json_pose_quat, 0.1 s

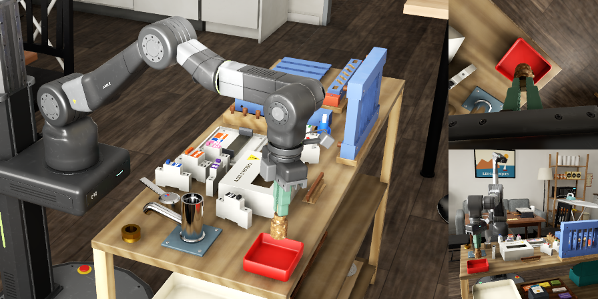R 746 -237 987, -1 0 -100, 73 -68 -1, 9. Base. Camera 1131 -1415 1773, -35 81 -47, 91 41 2
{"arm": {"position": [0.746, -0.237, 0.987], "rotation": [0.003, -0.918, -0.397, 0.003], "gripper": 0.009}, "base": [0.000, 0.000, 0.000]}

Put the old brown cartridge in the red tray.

{"arm": {"position": [0.747, -0.238, 0.975], "rotation": [0.002, -0.922, -0.388, -0.002], "gripper": 0.000}}
